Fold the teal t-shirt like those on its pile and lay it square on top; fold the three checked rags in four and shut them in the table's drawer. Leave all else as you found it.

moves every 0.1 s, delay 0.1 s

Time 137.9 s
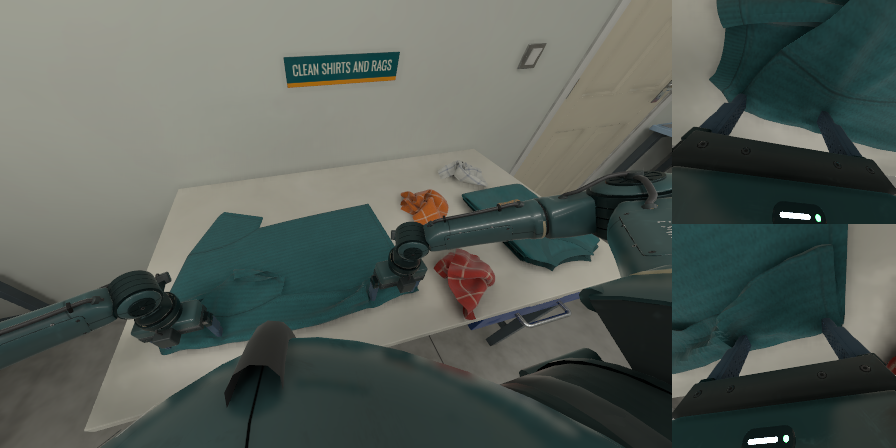C546 R541645320500600500597500524100e605555307 L418646293500600500597500524100e373564240 E486546

R500501478 L498501477
R500502478 L498501477
R500502479 L498501478
R499501480 L499501479
R499501482 L499501481
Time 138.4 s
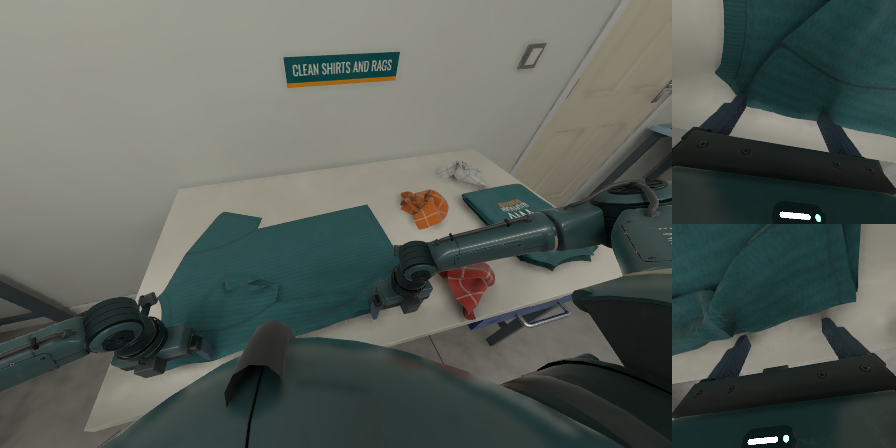C546 R540646310500600500597500524100e607557305 L417646282500600500597500524100e371561231 E486546

R500501483 L499501483
R500501486 L499501486
R500501489 L499501489
R500502493 L499501493
R500502496 L500501495
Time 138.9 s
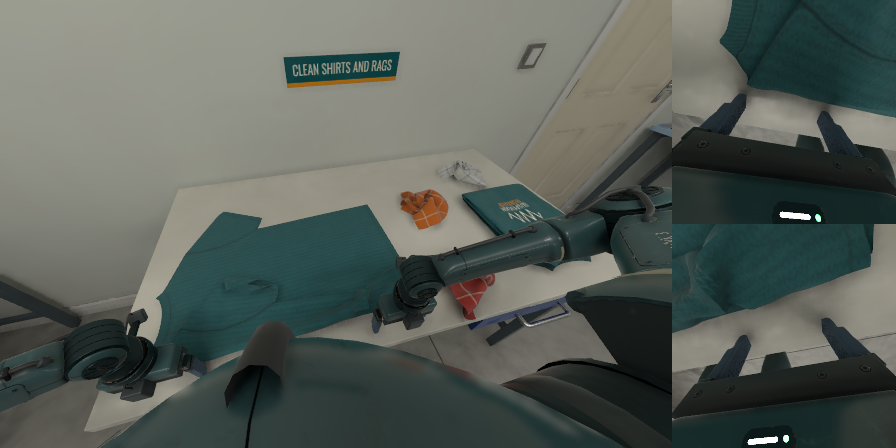C546 R540646301500600500597500524100e608559304 L416647274500600500597500524100e370559225 E486546

R500501498
hold
hold
hold
R499495504 L501496503
R499490509 L501491505
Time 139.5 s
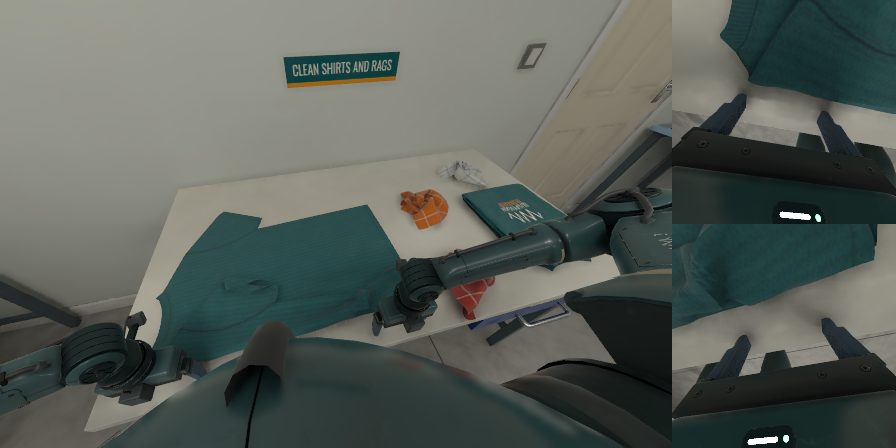C546 R540647301500600500597500524100e608559304 L416647273500600499597500524100e369559224 E486546

R499486513500499500500 L502487508
R499486516 L502487511
R499488520 L504489514
R499492522 L504492516
R499497522 L505497517501499500500
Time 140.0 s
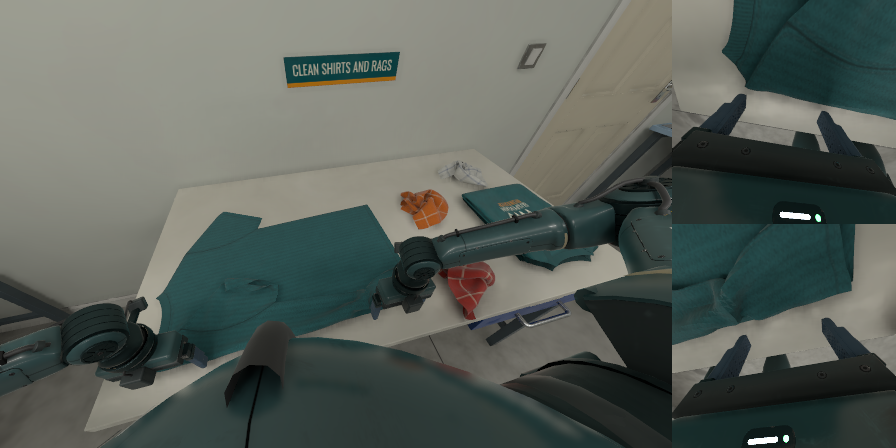C546 R540640309500600500597500524100e608555304 L418641278500600500597500524100e370559227 E486546

R498502523501500500500 L505502517
R499507522 L505507517
R499510520 L505509516
R499510516 L505509513
R500509512e494500505 L504508510
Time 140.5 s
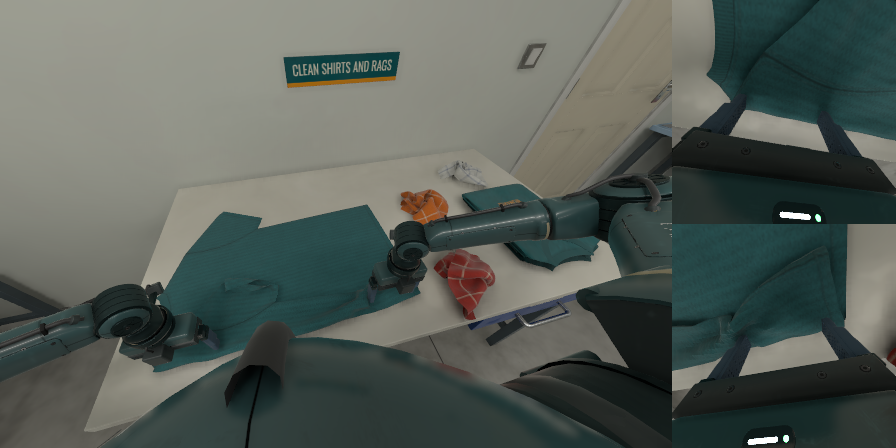C546 R539643320500600500597500524100e606555306 L421643287500600500597500525100e372563235 E486546

R501506506 L502505506
R500502502
hold
hold
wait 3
L500501500
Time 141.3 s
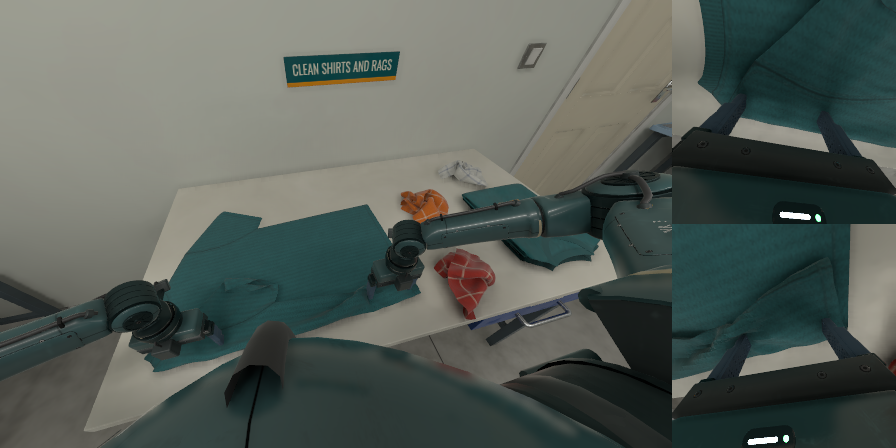C546 R539644323500600500597500524100e604555308 L421644289500600500597500525100e373564238 E486546

R500501500 L500502500
R500502500 L500502500
R500503500 L500502500
R500503500 L500503500
R500503501 L500503500
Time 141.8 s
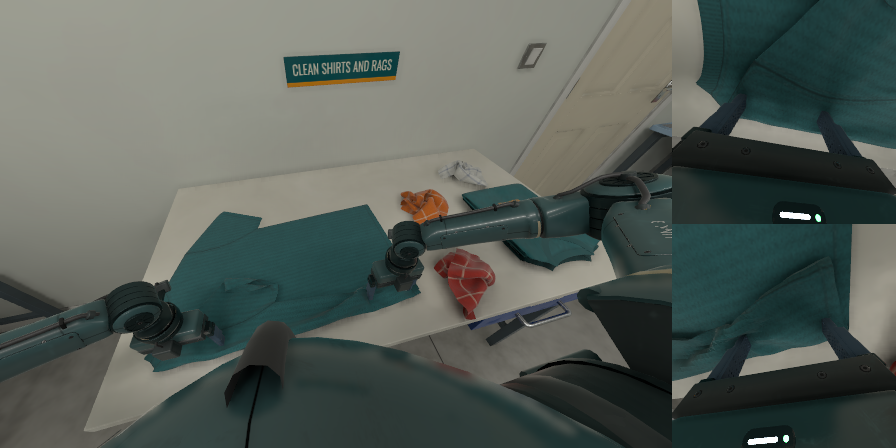C546 R539645322500600500597500524100e604556308 L421645289500600500597500525100e373565238 E486546

R500503501 L500503500
hold
R501502499 L500503499
R501502497 L500503497
R502502493 L501502493
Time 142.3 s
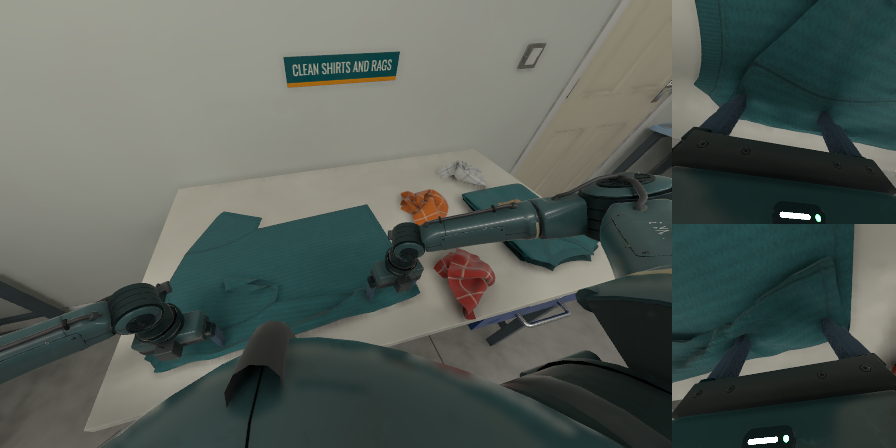C546 R539646323500600500597500524100e604556308 L421646289500600501597500525100e373565238 E486546

R502502488 L502502488
R503502483 L502502483
R504502480 L502503480
R505502478 L502503479499500499500
R505502478 L502502479
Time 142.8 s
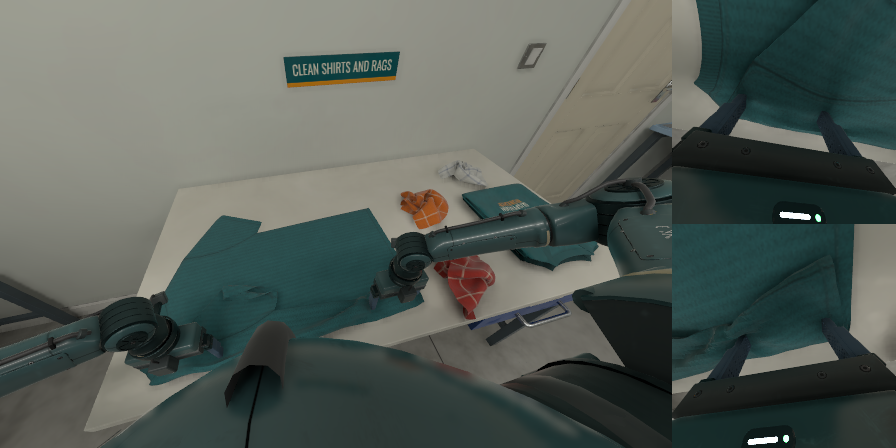C546 R540646315500600501597500524100e606557306 L422646283500600501597500524100e372564234 E486546

R505502479 L503503479
R504503481 L503503481
R503502485 L502502485
R502502490 L501502489
R501503493 L501503493
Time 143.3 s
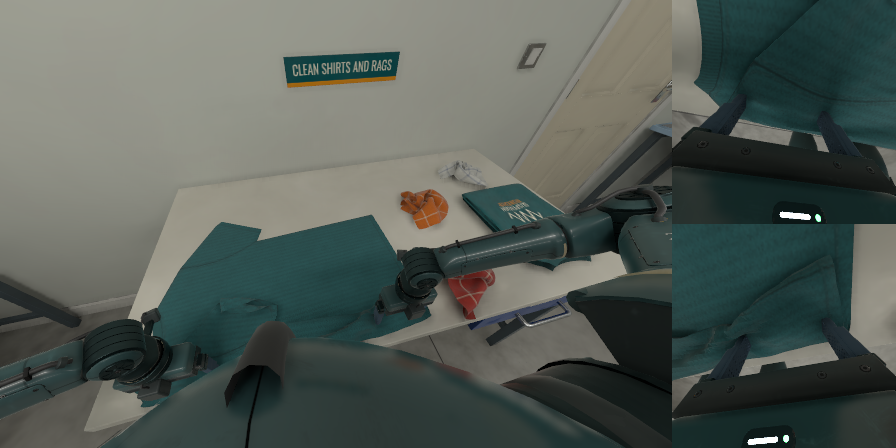C546 R542646307500600501597500524100e609558303 L423646274500600501597500524100e371563229 E486546

hold
hold
hold
hold
R501494498 L500494498
R501485499499500499497 L500485499499500499497
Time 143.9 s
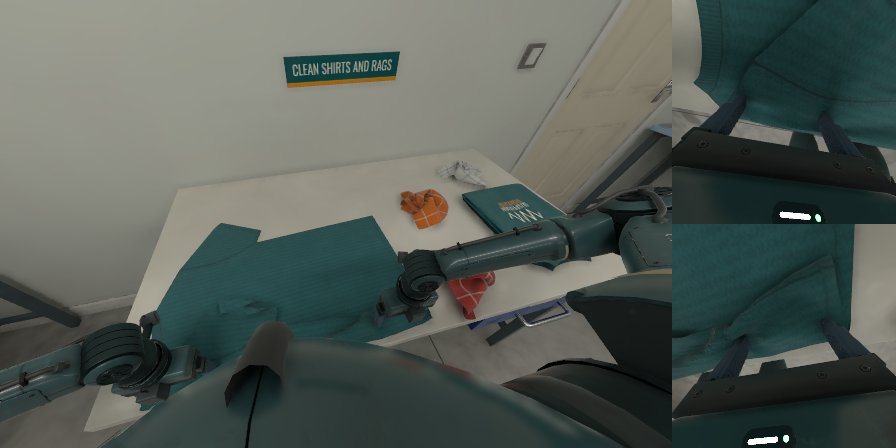C546 R542646306500600501597500524100e609558302 L423646273500600501597500524100e371563228 E486546

R501477501499499500500 L499477501499501500500
R501473503499497500487 L499473502499504500485
R503473506499492500500 L497473506500509500500
R504474511500487500482 L495474509500513500482
R507476516500485500500 L492476514500515500500
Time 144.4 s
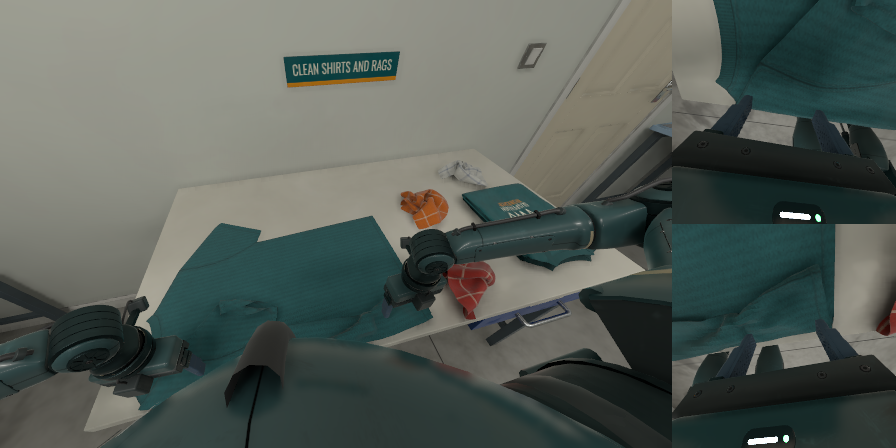C546 R543633307500600499595500532079e613553300 L422633275500600500599500515080e369558226 E486546

R511477521500484499482 L490478519500516500482
R514480527500484499500e507485494 L487480523500516500500
R516483531500484500485 L485483526500515500485
R518487534500485500500 L484487529500514500500
R518490533500487500492 L484491529500513500491
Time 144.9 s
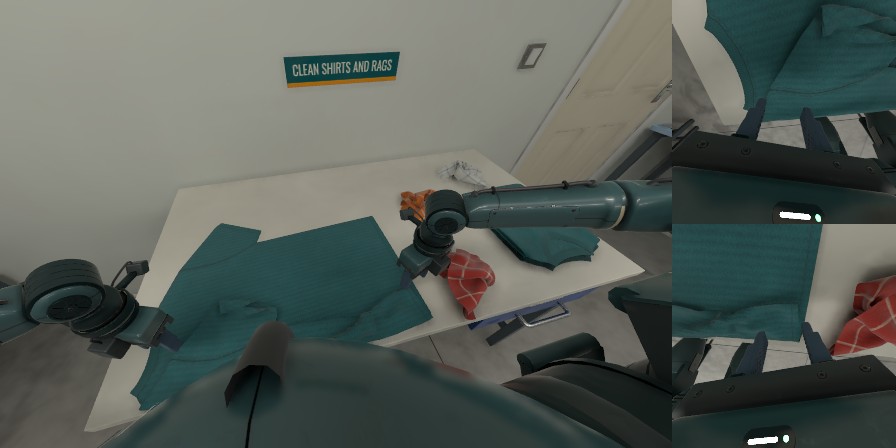C546 R550623321500600499581500558046e617546297 L416623286500600500599500487046e369554229 E486546

R515494529500490500500 L486494525500511500500
R512497522500492500500 L489497519500508500500
R507499512 L494500510500504500500
R502500504
L500500500
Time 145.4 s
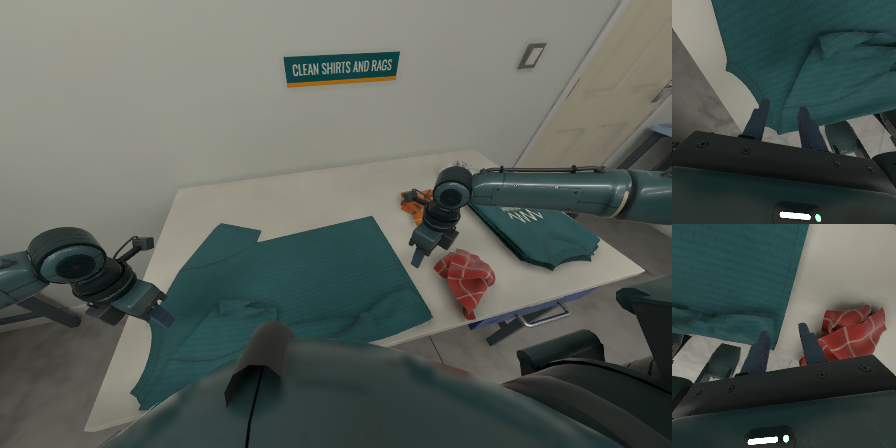C546 R557620332500600499572501569040e618544295 L411620296501600499596499473040e370555234 E486546

hold
B501500499
B509500489
B522501472
L500501502 B534501457
B538501452
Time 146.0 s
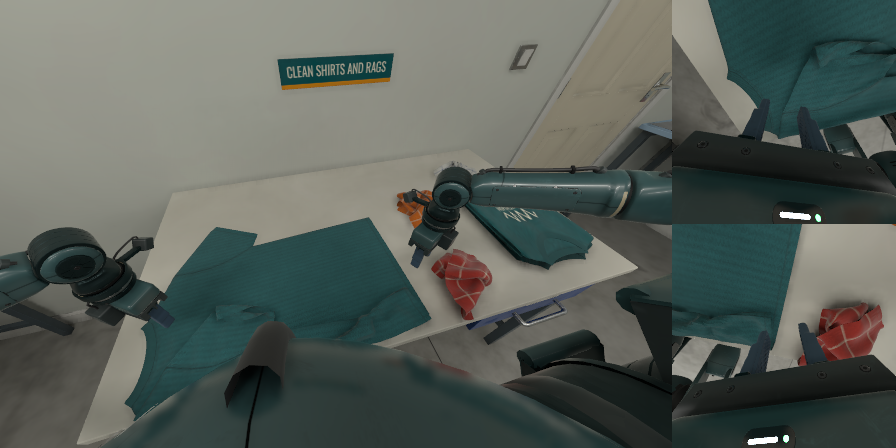C546 R556620332501600500572500569040e618544297 L410620296500600500596499473040e370555235 E486546

B532501459
B518501476
hold
hold
hold
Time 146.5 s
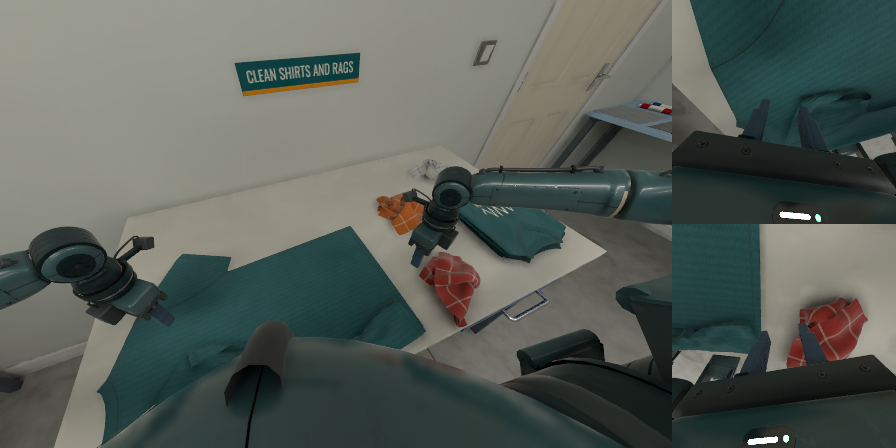C546 R556620332500600499572500569040e618544295 L411620296501600499596499473040e370555234 E486546

hold
hold
hold
R499500500 L500500500
R496500503500497500500 L498500504500502500500
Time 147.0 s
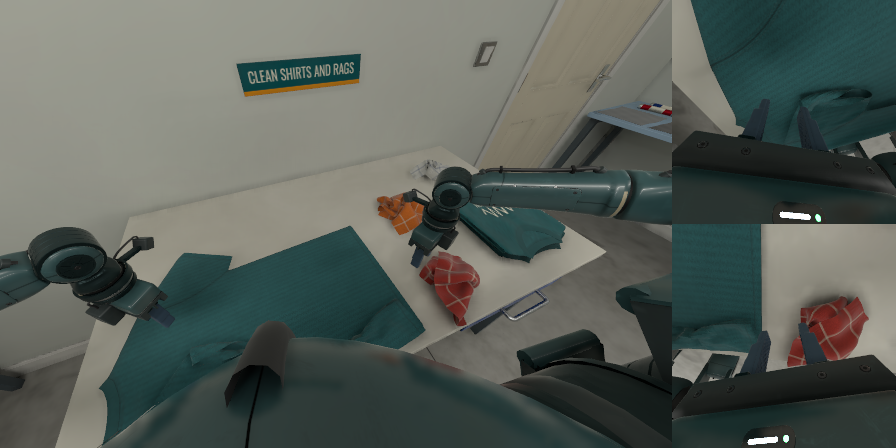C546 R556620332501600499573500569040e618544296 L411620296501600499596499473040e370555234 E486546

R491500507500494500500 L496500508500504500500
R486500512500491500500 L493500512500506500500
R482500515500489500497 L492500515500508500500
R480500516500487500500 L490500518500509500500
R479501517500486500500 L490500520501509500497
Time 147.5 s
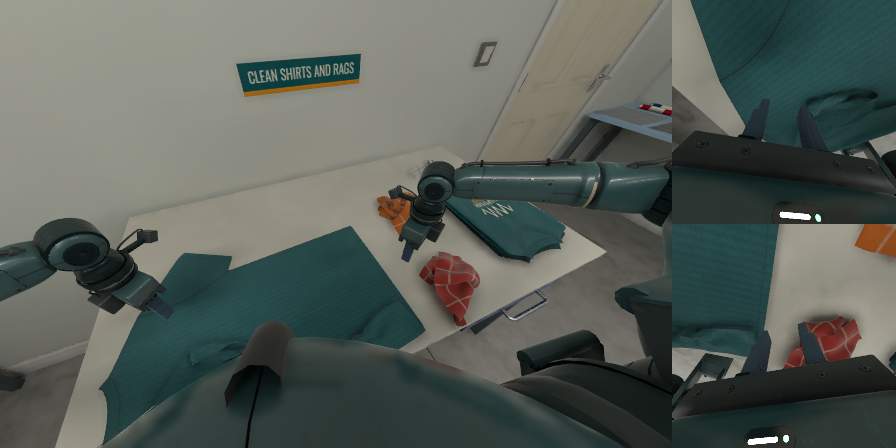C546 R550620337501600499562500579037e613544301 L408620301501600499593499463040e370555237 E486546

R479501518501485501500 L490501520501509500500
R479500518501485501500 L490501520500510500500
R480500518501485500500 L490501520500510500500
R480501518500485500500 L490501520501510500500
R481502518500485500500e479500514 L490501521501510501500
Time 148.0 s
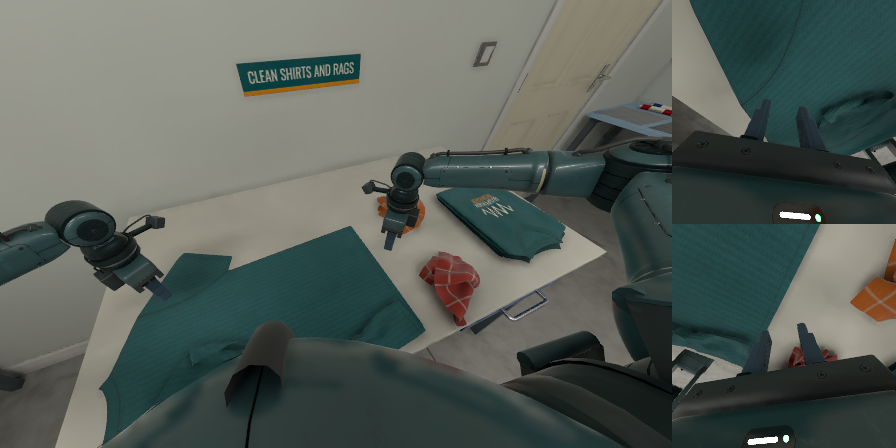C546 R539621347501600500538500593037e602545311 L402621312501600499585499447037e372557243 E486546

R482501518500485500497e479499513 L490501521500510501500
R482501518501486500497e479500512 L490502521500509500500
R482502517501486501500e481502510 L490502520501509500497
R483502517501485501500e481502509 L491501521501510500500
R484501518500485500500 L491501521500510500500
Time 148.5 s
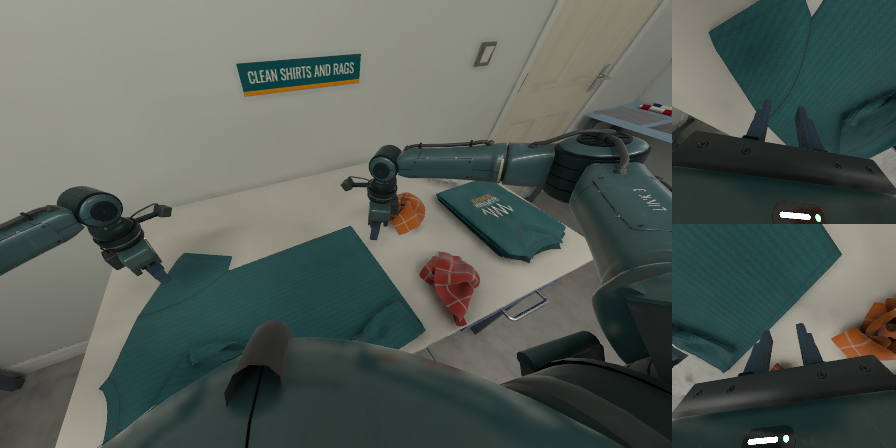C546 R529622356500600500511500599034e591546317 L397622323500600500574500433034e375558251 E486546

R484502518500485500500 L491502521500510500500
R484503517501486500500 L491503521501509501500
R485505517501486500500 L491505521501509501500
R486508517500485500500 L491509522500509500500
R487513518500485501500 L491513522500510500500
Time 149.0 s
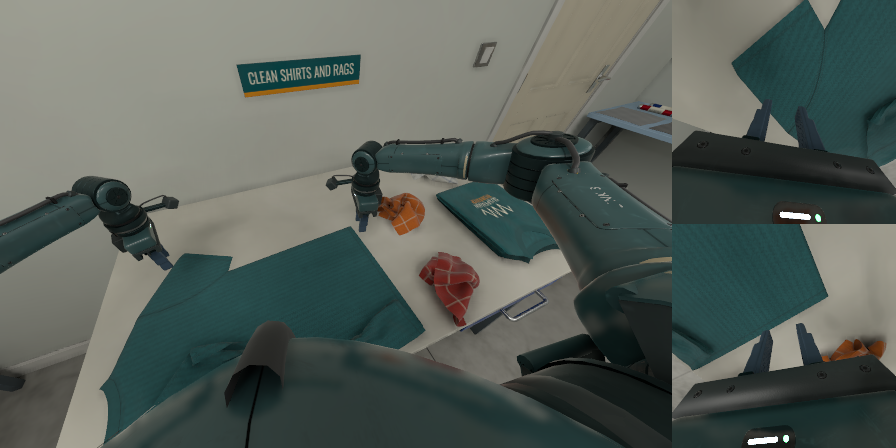C546 R521624366500600500484500599034e579548322 L392624334500600500561500421034e380559260 E486546

R487516517501486501500 L491515522501510500500
R489516516501487500500 L492516521501509500500
R490516514501487500500 L493516519500507500500
R492513512500490500500 L494514516500506501500
R494510509500493500500 L496510511501505501500
